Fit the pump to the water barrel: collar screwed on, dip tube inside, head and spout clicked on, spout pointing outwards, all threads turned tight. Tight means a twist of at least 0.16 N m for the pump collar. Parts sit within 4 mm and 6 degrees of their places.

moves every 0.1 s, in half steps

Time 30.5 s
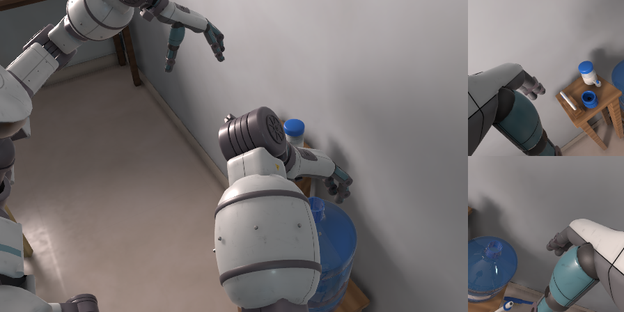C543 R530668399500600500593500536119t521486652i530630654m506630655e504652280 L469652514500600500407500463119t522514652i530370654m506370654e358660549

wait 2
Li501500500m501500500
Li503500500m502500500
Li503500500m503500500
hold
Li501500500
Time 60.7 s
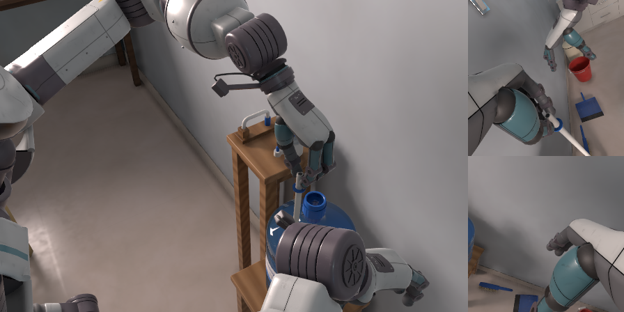C543 R549668342500600500593500536119t521486652i530630654m506630655e469646236 L529643400504600496424506565003t520455653i534429655m509434653e440605511

L513388529502500501500e491464491
L522396548e489468495
L529404563e487472498
L536418577
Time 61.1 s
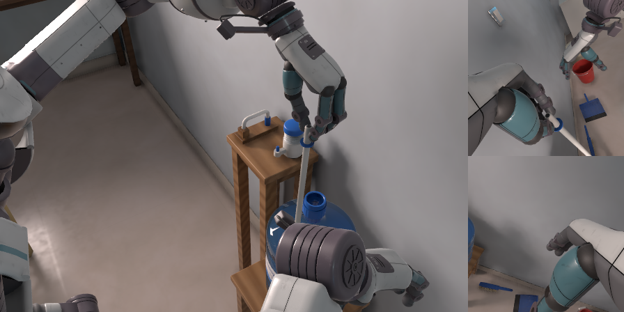C543 R549668342500600500593500536119t521486652i530630654m506630655e469646236 L532621408504600496424505565003t520455653i534429655m509434653e437598510

L539434587
L542460599
L545486606500498503500t503494499i498508498e496514512
L544506603e495518514
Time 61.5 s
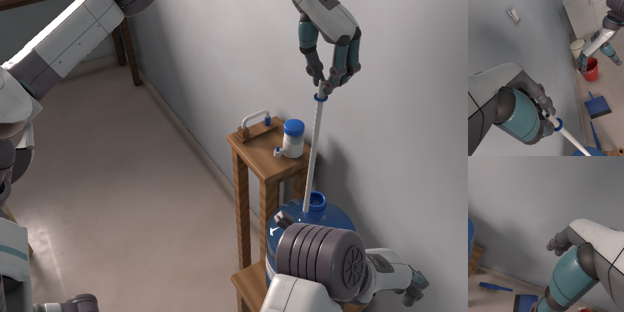C543 R549668342500600500593500536119t521486652i530630654m506630655e469646236 L540612428503600496424505565003t520455653i534429655m509434653e436599512

L540514592e495518514
L530514568
L517510542
L507506517
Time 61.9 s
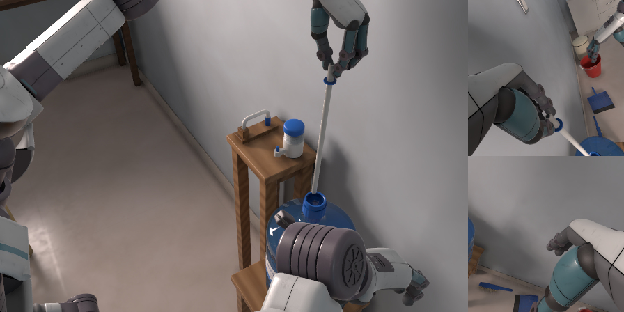C543 R549668342500600500593500536119t521486652i530630654m506630655e469646236 L547614443502600496424504565003t520456653i534430655m509434653e436603514

hold
hold
hold
L506506495
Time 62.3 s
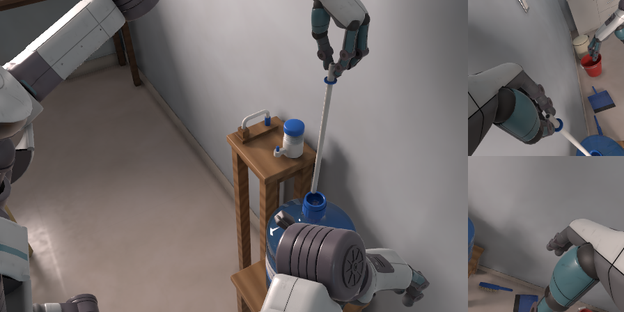C543 R549668342500600500593500536119t521486652i530630654m506630655e469646236 L547615443502600496424504565003t520456653i534430655m509434653e436603514

L511512491
L513522489
L509526494
L504528498
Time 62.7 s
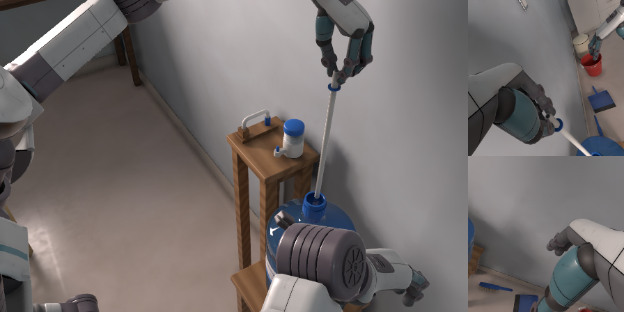C543 R549668342500600500593500536119t521486652i530630654m506630655e469646236 L549619441502600496424504565003t520456653i534430655m509434653e437605513

L502526501
L500522500
L500516500
L500508500e496496502
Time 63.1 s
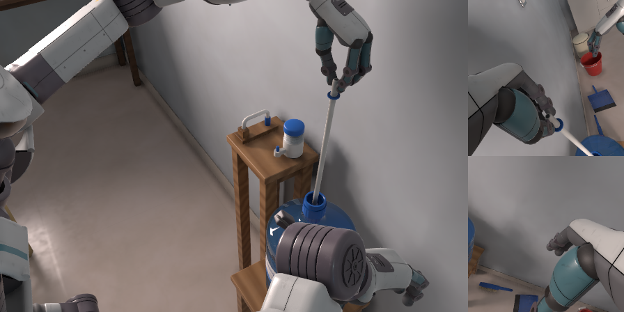C543 R549668342500600500593500536119t521486652i530630654m506630655e469646236 L549623442502600496424504565003t520456653i534430655m509434653e437607514

hold
hold
hold
L500524500
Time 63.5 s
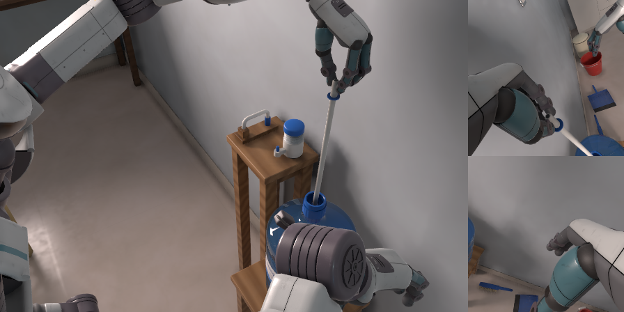C543 R549668342500600500593500536119t521486652i530630654m506630655e469646236 L549623442502600496424504565003t520456653i534430655m509434653e437606514

L499552502
L498586503
L497604505498500499500e487550528
L495618504e483554530
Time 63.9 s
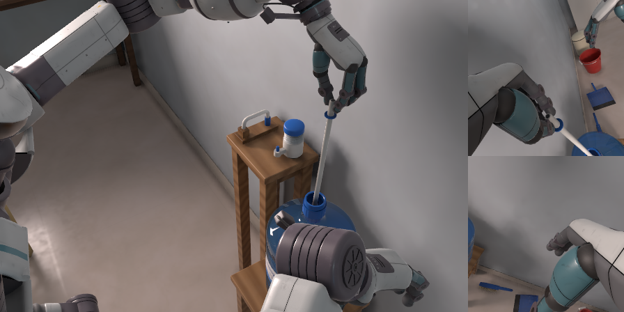C543 R549668342500600500593500536119t521486652i530630654m506630655e469646236 L549639442502600496424504565003t520456653i534430655m509434653e436614518

L494620505e486552527
L495618504498500499500e489556522
L495620504e492558519
L495618504498500499500e490558517
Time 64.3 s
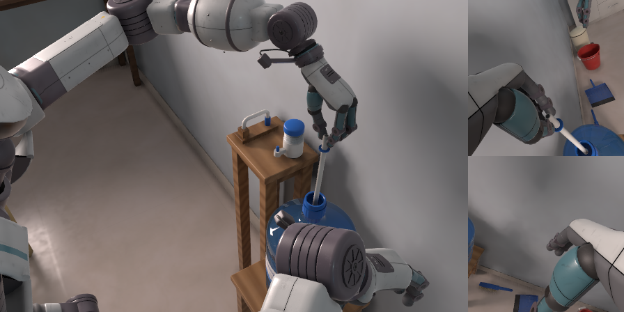C543 R549668342500600500593500536119t521486652i530630654m506630655e469645236 L548663443503600495424505565003t520456653i534430655m509434653e433625523

L495618504e488558516
L495618504498500499500e491558513
L497616505e493556510
L497616505498500499500e491556509
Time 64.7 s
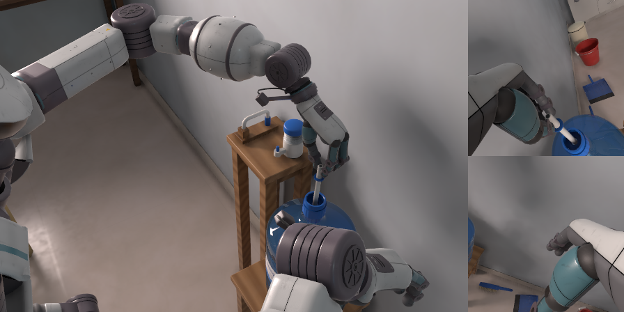C543 R549668342500600500593500536119t521486652i530630654m506630655e469646236 L547687444503600495424506564003t520456653i534430655m509434653e432637526

L496610502e494552505
L497582500498500499500e496540502
L497556500e501526498
L500530500
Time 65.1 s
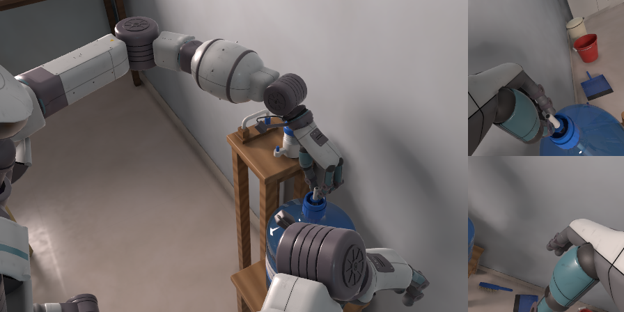C543 R549668342500600500593500536119t521486652i530630654m506630655e469646236 L547705444504600494424507564003t520456653i534430655m509434653e431646526

L500522500
hold
L500504500
hold
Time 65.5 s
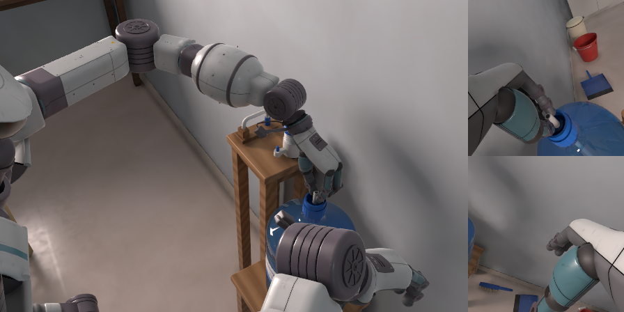C543 R549668342500600500593500536119t521486652i530630654m506630655e469646236 L547708444504600494424507564003t520456653i534430655m509434653e431647526

hold
Lt502496499i499504499
L500498500t501500500i500501500
L500482500t500501500i500499500m500499500
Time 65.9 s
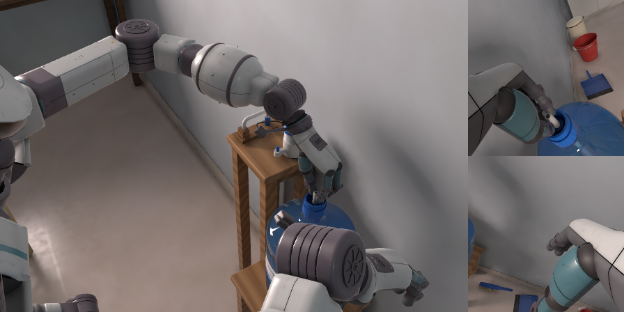C543 R549668342500600500593500536119t521486652i530630654m506630655e469646236 L547708444504600494424507564005t520457654i534429656m509434653e431647526

L500460500t500501500
L502426501t500501500i500499500m500498500e498464503
L500404507t500501500i500499500m500498500e498452503
L494402533502502501500t500505499i500495499m500494500e485456511
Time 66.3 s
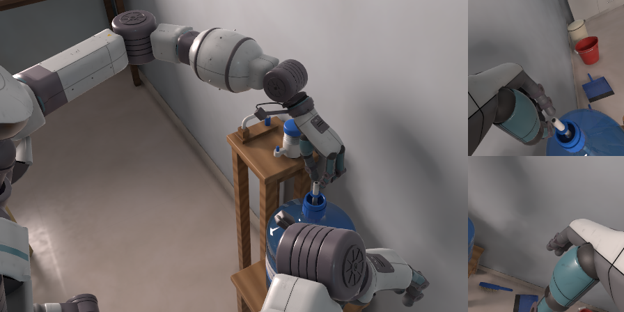C543 R549668342500600500593500536119t521486652i530630654m506630655e469646236 L547692445504600494424507565008t520458654i534428656m509432653e430641527

L489422563502504501500t501507500i500492499m500490501e472470519
L484454594503504502500t501509500i500490499m500487501e459484527
L481482609503504502500t501510500i500490500m500487501e457500529
L479496615503504502500t500511500i500490500m500487501e455508529
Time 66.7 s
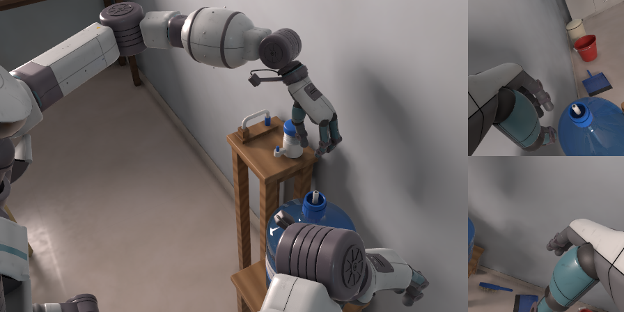C543 R549668342500600500593500536119t521486652i530630654m506630655e469646236 L543684464503600496426505567032t521469653i534416655m509417654e423637532

L480498614503506502500t500511500i500490500m500488500e460510525
L478496613505506503500t500511500i500489500m500489500e459504523
L480498611505504503500t500511500i500489500m500489500e467504518
L482502605505504503500t500511500i500489500m500489500e472504515
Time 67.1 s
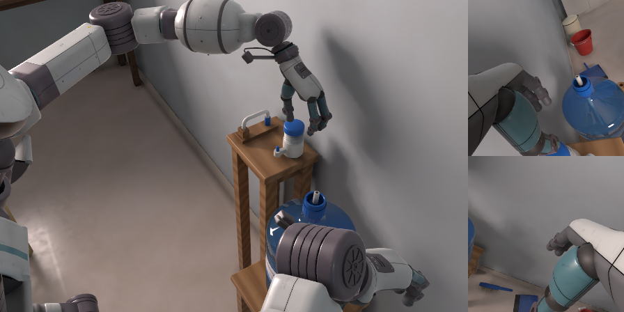C543 R549668342500600500593500536119t521486652i530630654m506630655e469646236 L539683487501600498428502570060t521482653i534402655m509402654e414639537

L484512592503504502500t500510500i500491500m500490500e476508513
L488522558503504502500t500505500
L494526525
L500520503
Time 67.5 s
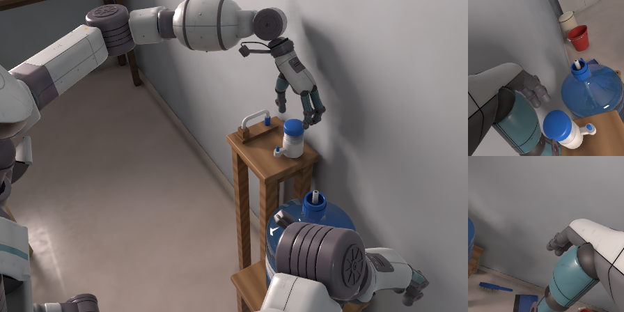C543 R549668342500600500593500536119t521486652i530630654m506630655e469646236 L536687498500600499430500571074t521489653i534395655m509395654e411641538

hold
hold
hold
hold
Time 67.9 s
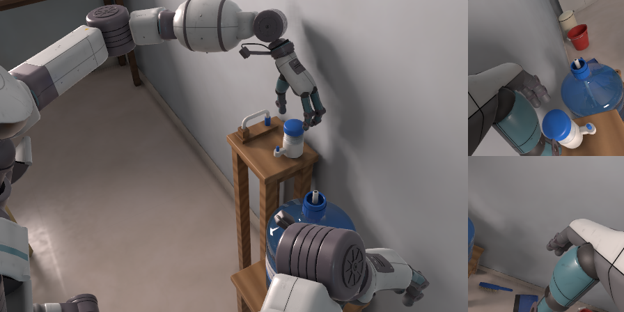C543 R549668342500600500593500536119t521486652i530630654m506630655e469646236 L537688498500600500430500571074t521489653i534395655m509394654e411641538

hold
hold
hold
hold
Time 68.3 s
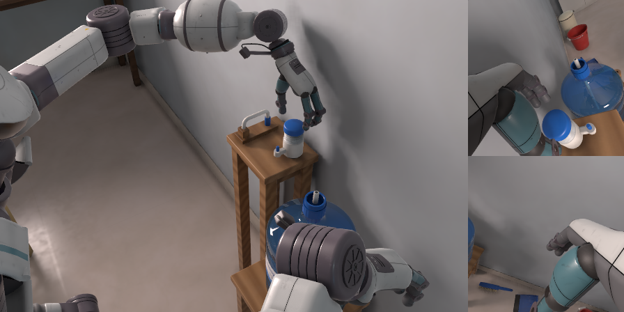C543 R549668342500600500593500536119t521486652i530630654m506630655e469646236 L537688498500600500430500571074t521489653i534395655m509394654e411641538

hold
hold
hold
hold
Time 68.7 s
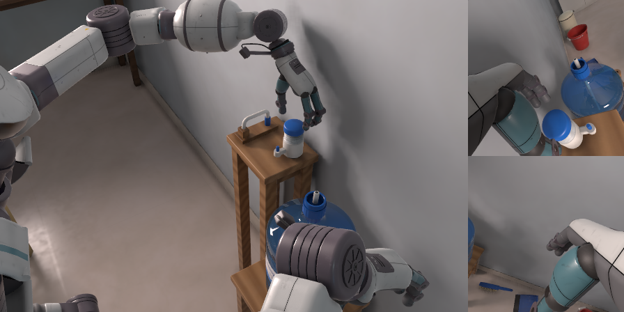C543 R549668342500600500593500536119t521486652i530630654m506630655e469646236 L537688498500600500430500571074t521489653i534395655m509394654e411641538

L500518497
L501540496
L501564496e497522500
L500574497t501497500i500502500m500502500e497524500
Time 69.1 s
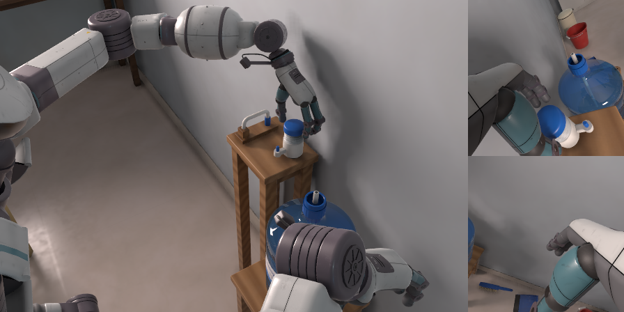C543 R549668342500600500593500536119t521486652i530630654m506630655e469646236 L537697497500600500430500571074t521489653i534395655m509394654e411644538

L498572499t501493500i500505500m500505500
L500560500t500490500i500509500m500508500
L500540500t500489500i500510500m500510500
L500522500t500490500i500511500m500511500
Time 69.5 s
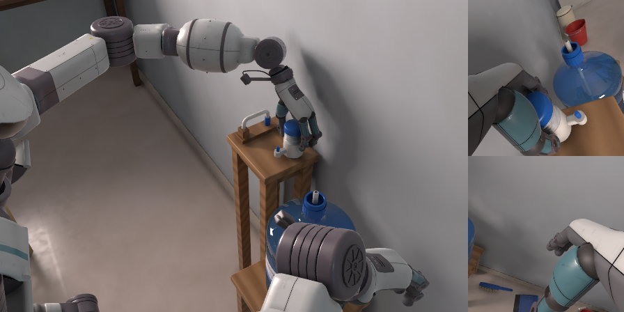C543 R549668342500600500593500536119t521486652i530630654m506630655e469646236 L537708497500600500430500571054t521479653i534405655m509404654e411649538

L500510500t500503500i500505500m500505500
Li499500500m500501500
Lt501485497i499507498m500506498
L500502500t503466493i498515497m499514496
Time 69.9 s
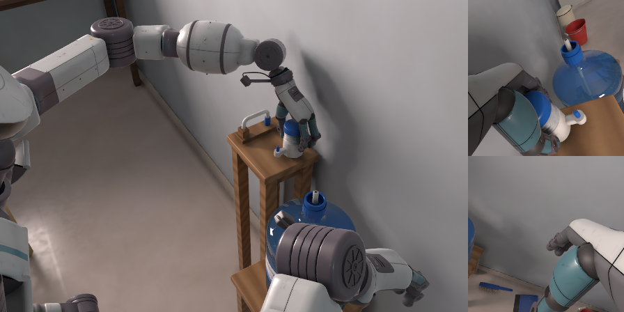C543 R549668342500600500593500536119t521486652i530630654m506630655e469646236 L537709497500600500430500571051t521479653i534407654m509408654e411650538

Lt504455487i498522495m499520493
hold
Lt504457487i498525494m499522493
hold
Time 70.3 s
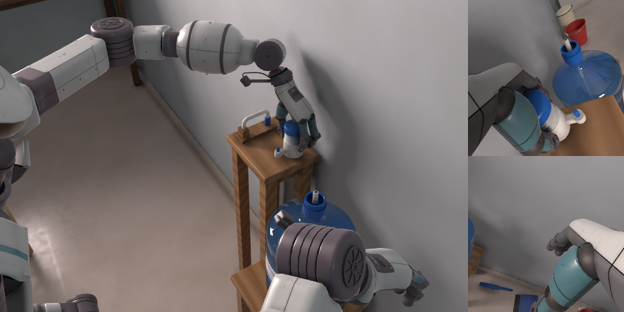C543 R549668342500600500593500536119t521486652i530630654m506630655e469646236 L537709497500600500430500571049t521478653i535408654m508409654e411650538

hold
Lt504459488i497522495m500519494
Lt504462490i497520496m500517495
Lt503465491i497519496m500516495
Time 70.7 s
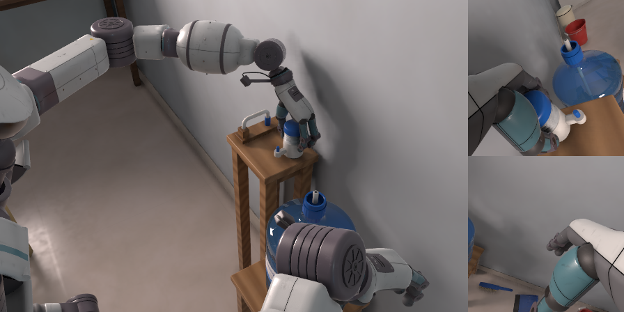C543 R549668342500600500593500536119t521486652i530630654m506630655e469646236 L537708497500600500430500571049t521478653i534408655m509409654e411650538

Lt503467492i498518496m500515495
Lt503469493i498517497m500514496
L500498500t503471494i498516497
L500486500t503472494m499513496
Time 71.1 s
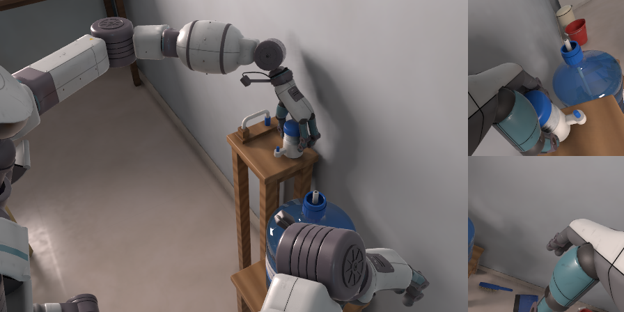C543 R549668342500600500593500536119t521486652i530630654m506630655e469646236 L537708497500600500430500571049t521479653i534408655m509409654e411650538

L500468497i498515497
L505446476t503471494i498516497e510470497
L508434447t503467492i498518496m500515495
L513440416t503465491i498519496m500516495
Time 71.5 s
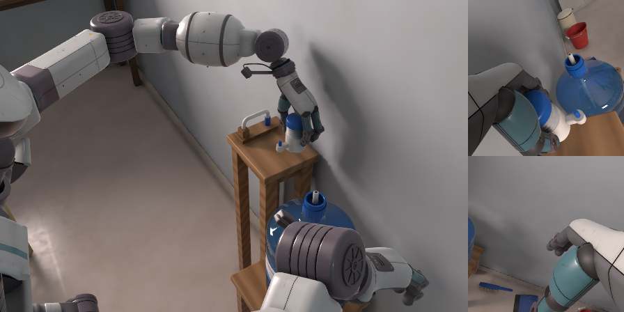C543 R549668342500600500593500536119t521486652i530630654m506630655e469646236 L538697490500600500430500571049t521478653i534408655m509409654e412645538

L516460398502500501500e538476481
L520470394i497519496e547476475
L519472391499500502500e550476472
L516472391e552480468
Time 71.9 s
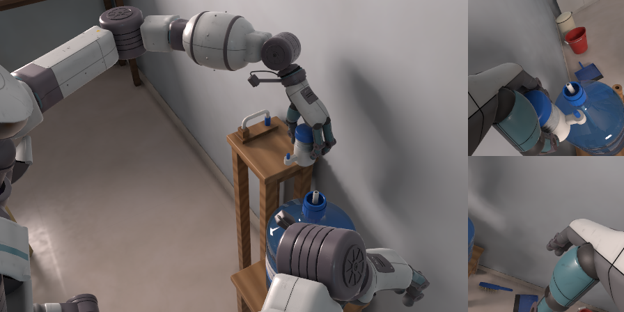C543 R549668342500600500593500536119t521486652i530630654m506630655e469646236 L542691468499600500430499571049t521478653i534408655m509409654e421640533

L516478391e550482467
L517484397500502500500e549486466
L515492403e551488463
L512498425e538492471
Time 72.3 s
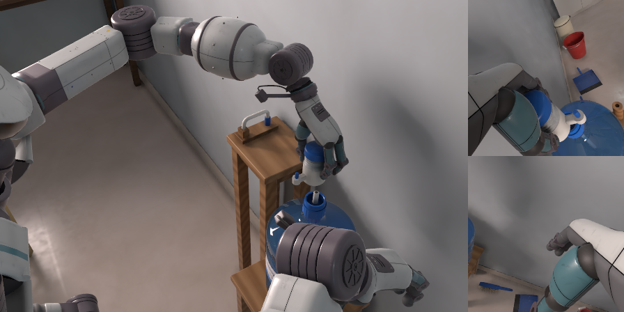C543 R549668342500600500593500536119t521486652i530630654m506630655e469646236 L545688448498600501430498572049t521478653i534408655m509409654e431637526

L508502451e523496482
L504502478
hold
hold
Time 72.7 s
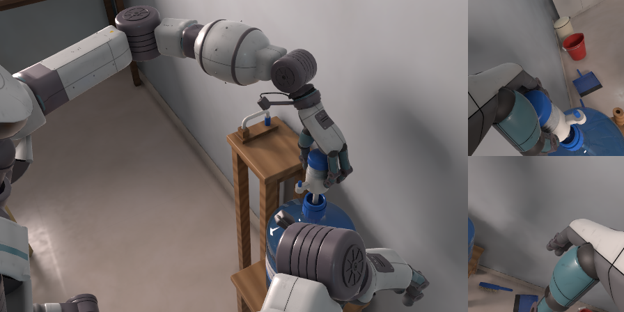C543 R549668342500600500593500536119t521486652i530630654m506630655e469646236 L546689443499600501430499572049t521478653i534408655m509409654e435636523

Lt503466492i498518496
L500500500
L497506498500500497500
L494514498503500492500
L493526500503502492500
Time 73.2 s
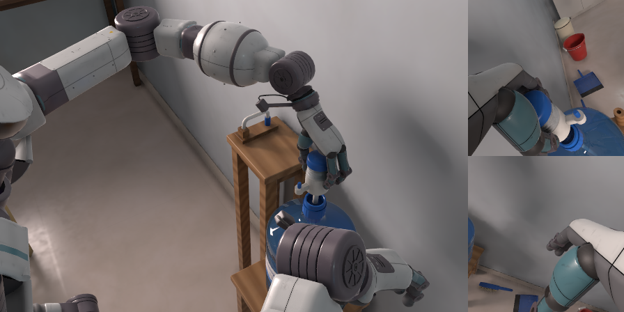C543 R549668342500600500593500536119t521486652i530630654m506630655e469646236 L545690443501600501430500572049t521478653i534408655m509409654e434637524

L496534499502502494500t503467492m499515495
L498542499
L500542500e500514500
L500536500
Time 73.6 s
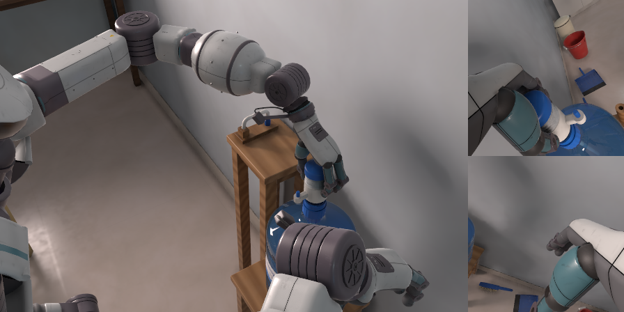C543 R549668342500600500593500536119t521486652i530630654m506630655e469646236 L545698443504600502431501572049t521478653i534408655m508409654e433641525

L498528499
L497528500
L496534499t505465491i498518496m500516495
L497542500t504464491
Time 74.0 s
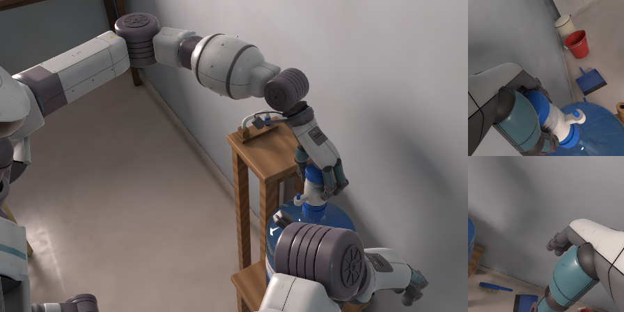C543 R549668342500600500593500536119t521486652i530630654m506630655e469645236 L545701443505600502431502572049t520478653i534408654m508409654e433642525

L496544499t504462490i498519496m500517495
L496548499t505459488i498521495m500518494
L496544499m500519494
L496546499t505458488i498522495
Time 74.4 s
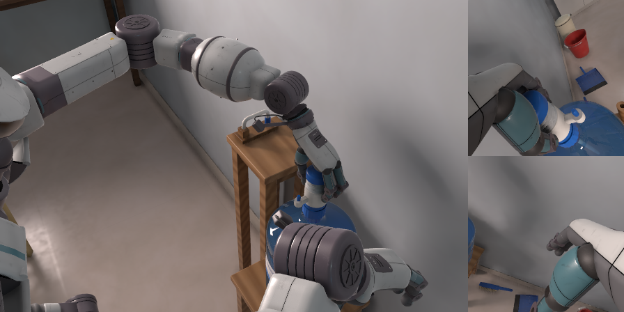C543 R548668342500600500593500536119t521486652i530630654m506630655e469645236 L545702443505600502430502572049t520478653i533408654m508409654e433643524

hold
L499538502498502506500
L502528501495502511500
L505518503492504514500e511506491
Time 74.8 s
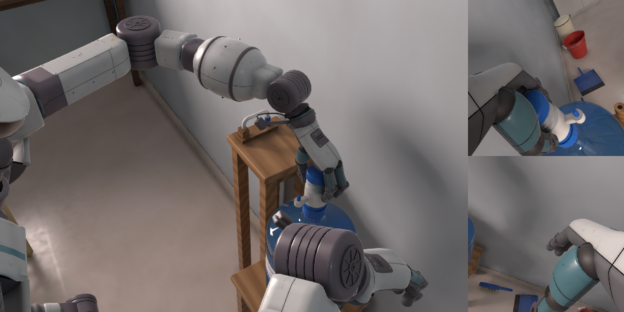C543 R549668342500600500593500536119t521486652i530630654m506630655e469646236 L546702443501600500430501572049t520478653i534408654m508409654e434644524

L507506505492506514500e517504487
L505500503496512509500t504460489i498521496
L502494501499516504500t503461490i498520496m500517495
L500494500499514502500t502462490i498519496m500516495
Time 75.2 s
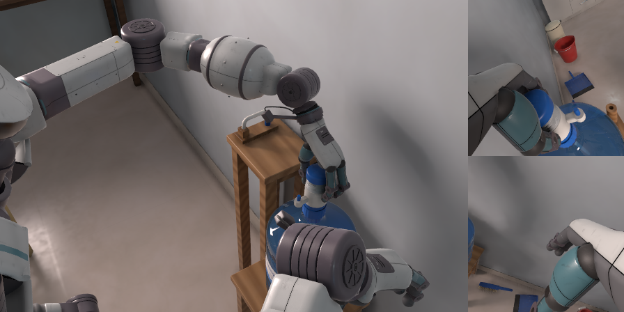C543 R549668342500600500593500536119t521486652i530630654m506630655e469646236 L546702443495600498436499577049t524478653i534407655m508410654e436645522

L500494500t499465491i498519496m501515496
Lt498467492i499518496m501513496
Lt497469493i499517497m501512497
L498498499500500500500t496470493
hold
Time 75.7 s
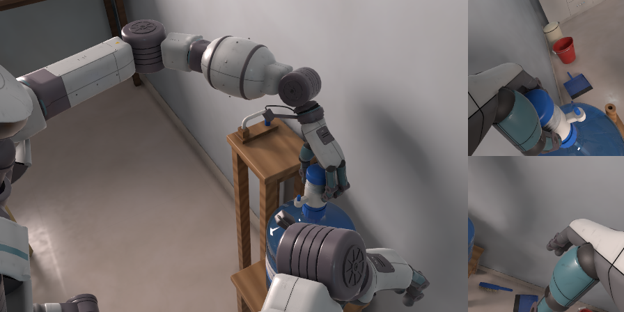C543 R549668342500600500593500536119t521486652i530630654m506630655e469646236 L546702443495600497437499577049t525478653i534407655m508410654e436645522

hold
hold
L500498500500500500500
Lt495470493i499516497
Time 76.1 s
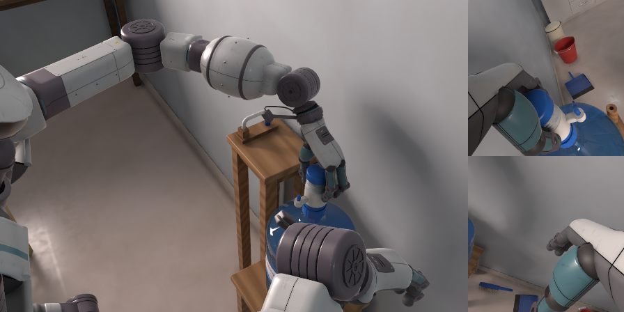C543 R549668342500600500593500536119t521486652i530630654m506630655e469646236 L546702443496600497436500577049t524478653i534408655m508410654e436645522

hold
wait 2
L500498500502506501500t497483497i499509498m500507498
L500496500t500498500i500501500m500501500
L498496499500506503500t500501500i500499500m500499500
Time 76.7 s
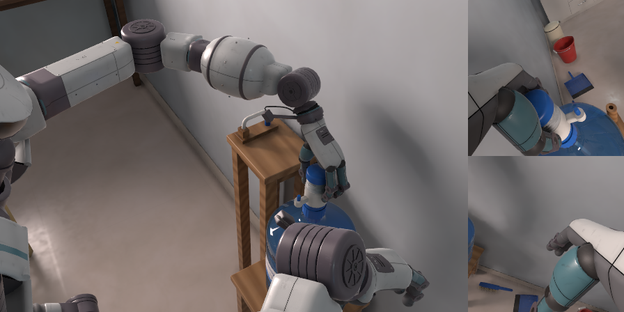C543 R549668342500600500593500536119t521486652i530630654m506630655e469646236 L546701443496600498437499577051t524480654i534407655m508410654e436645522

L498492499
L498480499500502500500t499500500i500499500m500499500
L500460500501502498500t500501500m500499500
L500428500502504497500t500504500i500496500m500496500e500464500
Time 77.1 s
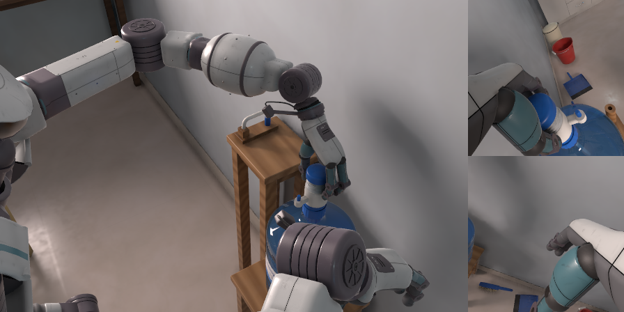C543 R549668342500600500593500536119t521486652i530630654m506630655e469646236 L546697443496600498438499578054t524481654i534406655m508408654e437644522

L499404502502504494500t499506500i500493500m500492500e495452504
L496392509503504492500t498506500i499492500m501491500e490450507
L491400523503504492500e485458511
L483434554503506492500e464474526
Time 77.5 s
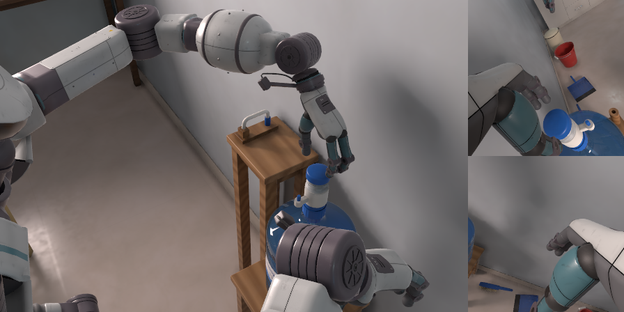C543 R549668342500600500593500536119t521486652i530630654m506630655e469646236 L545677445501600500440500580068t523487654i534398655m509398654e435634523

L473474586502506494500e448494539
L466510606502504494500t499500500m500499500e437514546
L466522609502504494500t499496500i500501500m500502500e436524545
L468528607503504495500t499493500i500504500m500505500e436526541
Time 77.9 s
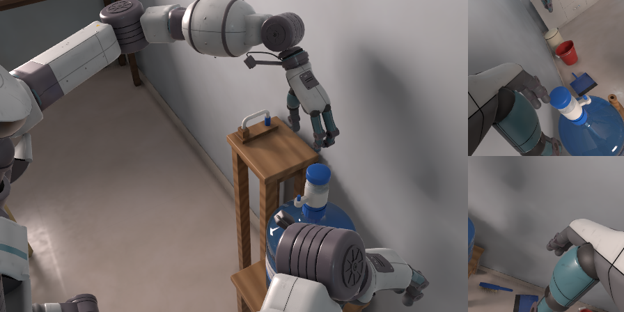C543 R549668342500600500593500536119t521486652i530630654m506630655e469646236 L539675465506600501443502582069t522487654i534397655m509398654e423636532

L469526606503504495500t500490500i500508500m500509500e440522536
L467526604503504495500t500489500i500510500m500510500e440520533
L467526604503504495500t500490500i500511500m500511500e442520530
L467524604502504494500t500490499i500511499m500511500e444518526
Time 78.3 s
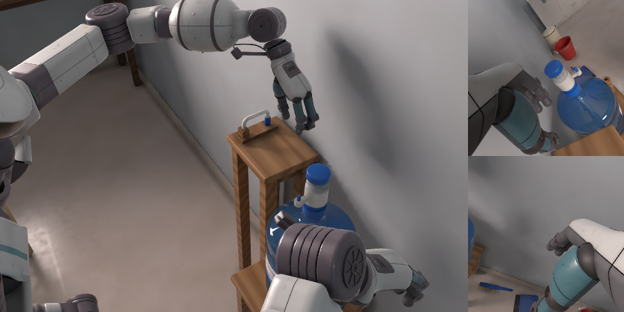C543 R549668342500600500593500536119t521486652i530630654m506630655e469646236 L533681486510599503446503584046t522475654i534408655m509409654e410640539

L468526607502504494500t500491500i500507500m500505500e443516525
L468526607503504495500t500497500i500506500m500505500e445516522
L466528606503504495500t500497500i500505500m500504500e450516518
L467524604503504495500t500497499i500503499m500503499e452514515
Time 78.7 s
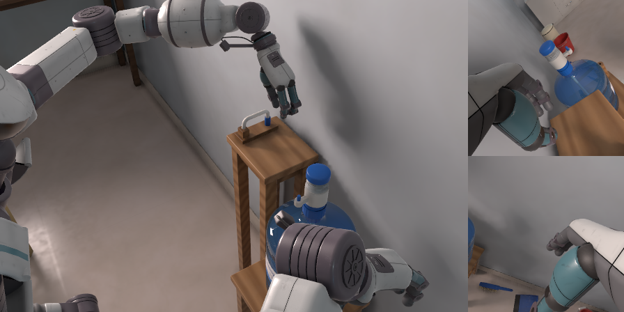C543 R549668342500600500593500536119t521486652i530630654m506630655e469646236 L526686508514599504449504586030t522467654i534417655m509417655e399644543

L469524606505504493500t501487497i499507498m499506498e456514513
L470532594503504495500t499500500i500501500m499500500e463516510
L475536580503502495500t500495499i500503500m500503500e471516509
L486536551502502497500t499505501i501497501m501498501e479514505
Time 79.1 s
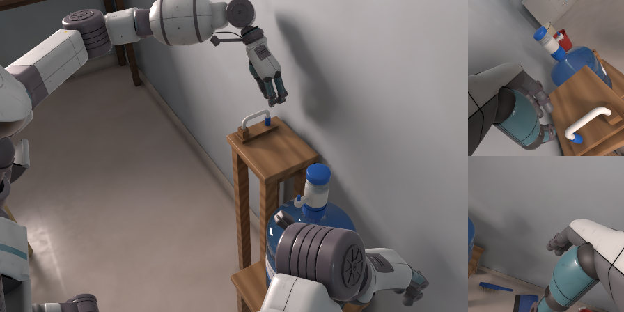C543 R549668342500600500593500536119t521486652i530630654m506630655e469646236 L520692527519598505451504587021t522462652i533421654m508420654e390647546

L494530523
L499518504
hold
L501500498501500498500
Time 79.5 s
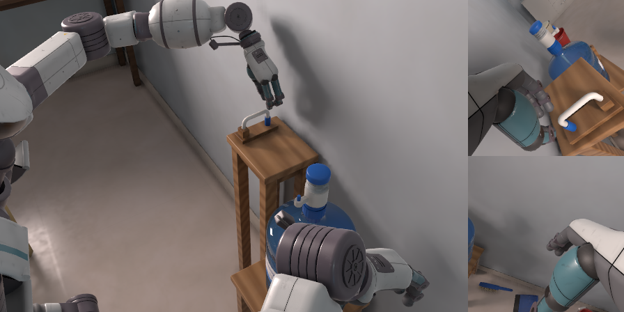C543 R549668342500600500593500536119t521486652i530630654m506630655e469646236 L520696530519598506452504588025t521465653i534419655m509419654e389649546

hold
hold
L496522495
L494548491497500500500i500501500
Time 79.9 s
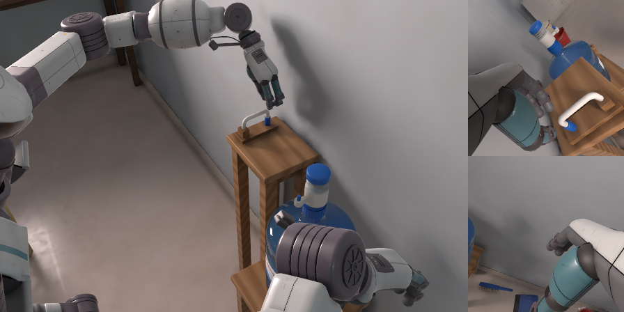C543 R549668342500600500593500536119t521486652i530630654m506630655e469646236 L519697530520598506452504588025t521465653i534419655m509419654e389649546

L494572491
L498576496t500499500i500502500m500501500e494524498
L498560499t500496500i500505500m500504500
L500532500
